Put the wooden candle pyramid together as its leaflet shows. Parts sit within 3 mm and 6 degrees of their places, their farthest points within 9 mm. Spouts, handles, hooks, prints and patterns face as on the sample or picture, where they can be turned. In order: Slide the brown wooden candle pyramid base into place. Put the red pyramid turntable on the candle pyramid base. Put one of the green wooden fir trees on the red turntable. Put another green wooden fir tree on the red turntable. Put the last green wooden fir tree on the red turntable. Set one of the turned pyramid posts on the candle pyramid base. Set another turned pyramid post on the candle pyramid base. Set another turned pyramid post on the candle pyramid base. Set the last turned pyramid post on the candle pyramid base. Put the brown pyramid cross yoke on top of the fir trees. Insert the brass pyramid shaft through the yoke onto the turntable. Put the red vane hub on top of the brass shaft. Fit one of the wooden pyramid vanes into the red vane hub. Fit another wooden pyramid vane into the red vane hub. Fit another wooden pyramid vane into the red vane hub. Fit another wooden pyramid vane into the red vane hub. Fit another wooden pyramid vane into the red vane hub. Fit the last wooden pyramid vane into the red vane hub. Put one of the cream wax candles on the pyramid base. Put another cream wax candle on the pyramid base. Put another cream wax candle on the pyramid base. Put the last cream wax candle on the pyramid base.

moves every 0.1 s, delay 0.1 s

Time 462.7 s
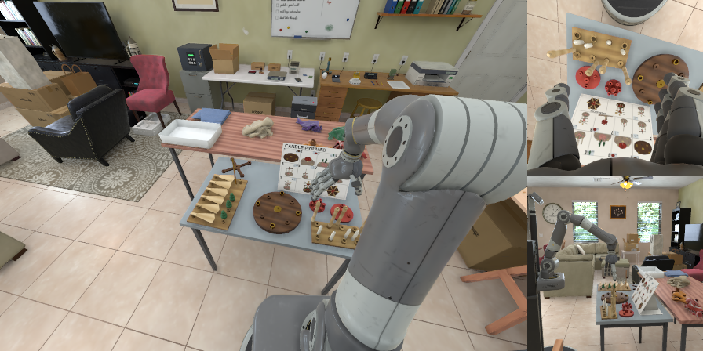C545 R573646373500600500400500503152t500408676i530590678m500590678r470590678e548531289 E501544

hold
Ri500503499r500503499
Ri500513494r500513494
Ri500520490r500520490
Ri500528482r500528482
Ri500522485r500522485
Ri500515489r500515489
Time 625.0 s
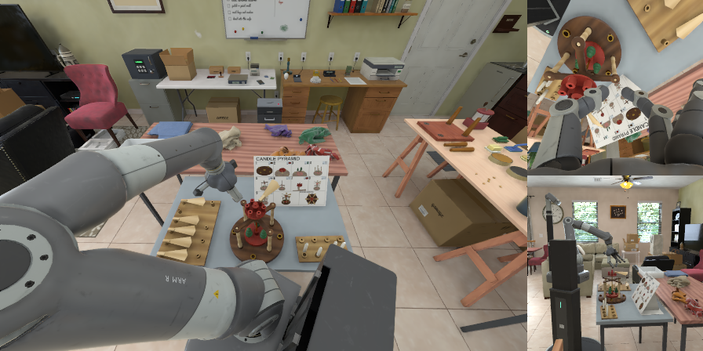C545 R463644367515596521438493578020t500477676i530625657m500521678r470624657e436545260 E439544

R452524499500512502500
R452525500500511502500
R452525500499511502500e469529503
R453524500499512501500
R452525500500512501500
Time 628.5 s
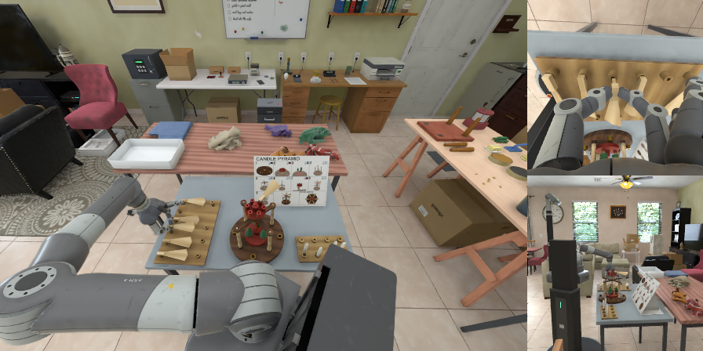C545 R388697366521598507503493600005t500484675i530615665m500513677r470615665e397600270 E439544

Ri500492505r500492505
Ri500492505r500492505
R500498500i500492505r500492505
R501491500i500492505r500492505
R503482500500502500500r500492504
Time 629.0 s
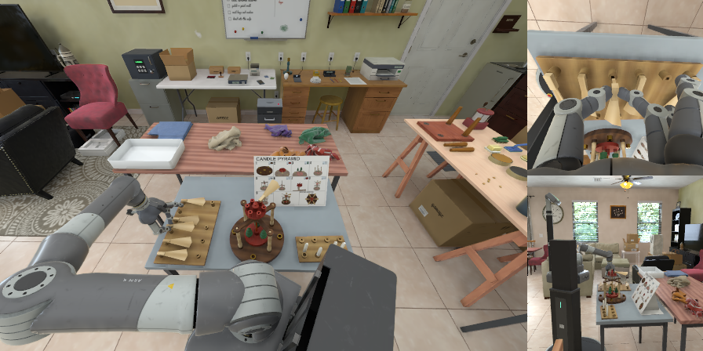C545 R388695366521598507503493600005t500484675i530603673m500513677r470603673e398599270 E439544

R510470498500505500500
R518462497500509500500e507478495
R527460496500512499500r500496501e507480494
R533463496500513499500
R538467495500513499500
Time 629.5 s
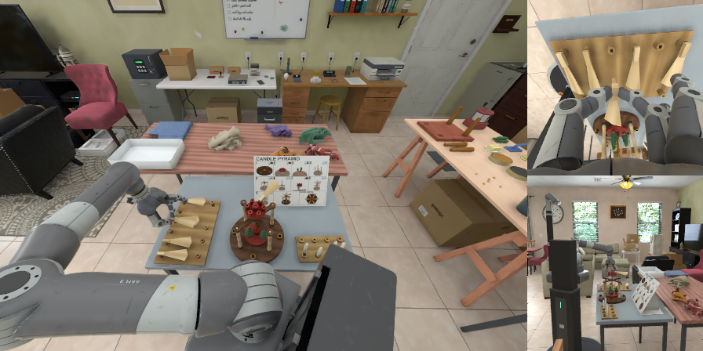C545 R399676364522598504520492598005t500484675i530600675m500513677r470595676e402588267 E439544

R542471494500514499500
R543474494500514499500e508484497
R544475494499513499500e507486498
R546477494499513499500
R547478494500514498500
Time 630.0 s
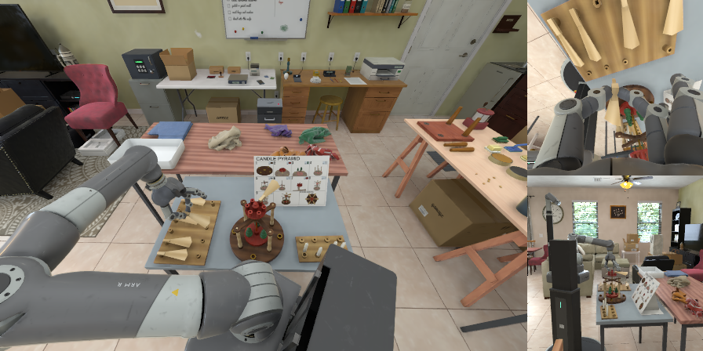C545 R420662361522598499542492590005t500484675i530600675m500513677r470594676e406580264 E439544

R546478494500514498500
R546479494500514498500
R547479494500513498500
R547478494500513499500e506489507
R546478494500514499500
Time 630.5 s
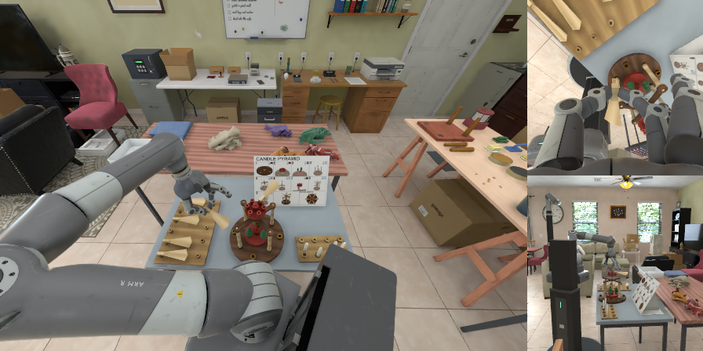C545 R446650357522597494563490577005t500484675i530600675m500513677r470594676e410571265 E439544

R546479494500514498500
R547479494499513498500
R547479494499513499500
R548481494500514499500
R548483494500514498500
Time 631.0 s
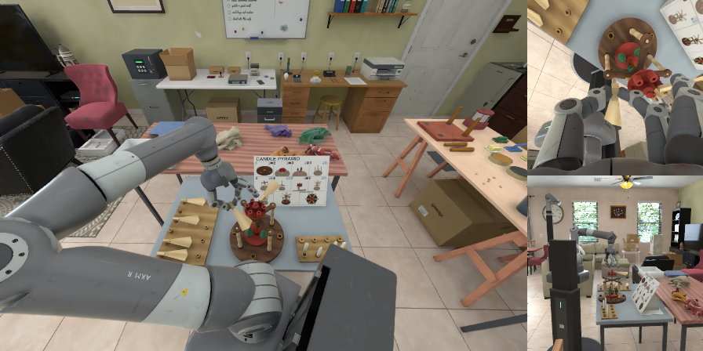C545 R472639353521597488581490557005t500484675i530600675m500513677r470594676e415563272 E439544

R545488494500512498500e505494523
R541494495500510498500
R532504496499507499500
R522512497499504499500
R511515498
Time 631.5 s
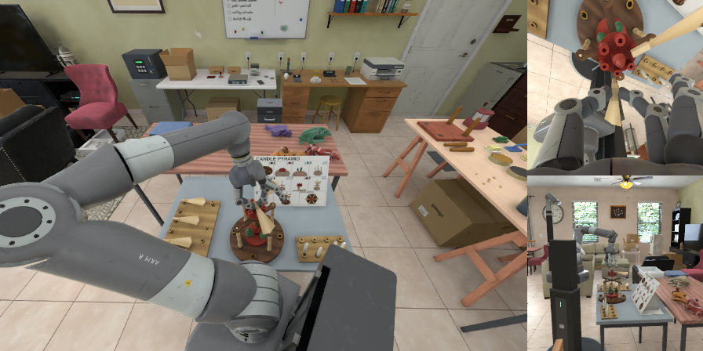C545 R494637350519597483591489540005t500484675i530600675m500513677r470594676e419559285 E439544

R503514499
R501509500
hold
hold
hold
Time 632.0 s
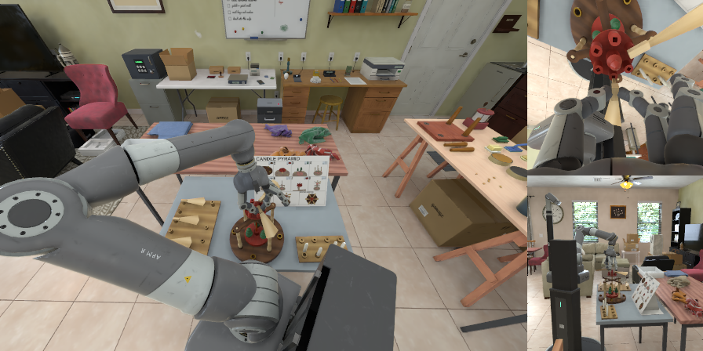C545 R495641350520597483591488540005t500484675i530600675m500513677r470594676e418560287 E439544

hold
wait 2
R500501500500500501500
R500502501
R501502502499500502500
R500503502499500502500
